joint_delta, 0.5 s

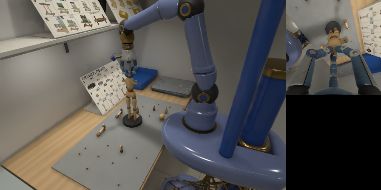R joints -2 11 -15 101 3 68 46, 467 -78 1139, 2 0 -100, 50 -87 1, 10, tips 0 -10 146, 11 8 146, -12 7 146. Torso joints 591. Base. Camera 44 690 1514, 35 -79 -50, -92 -40 -3

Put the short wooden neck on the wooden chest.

R500502500505501492499490t499509495i485493492m513495493
